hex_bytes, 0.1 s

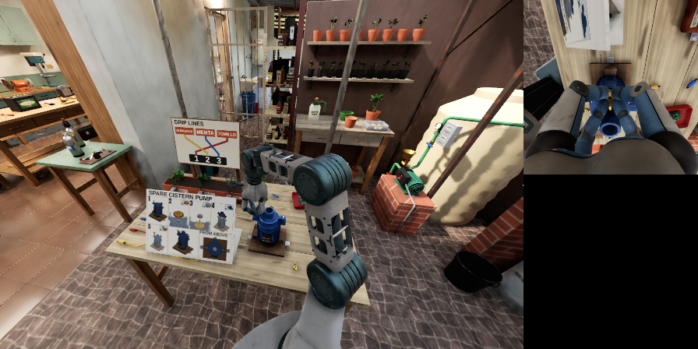R -28 575 538, 0 100 0, 82 0 57, 10, tips 0 -16 157, 14 0 157, 0 14 157, -16 0 157. Base. Camera 783, 0 58 81, 100 0 0

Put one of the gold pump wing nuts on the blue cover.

800801817800800800FFF800800800800800800800800800800800800800800800
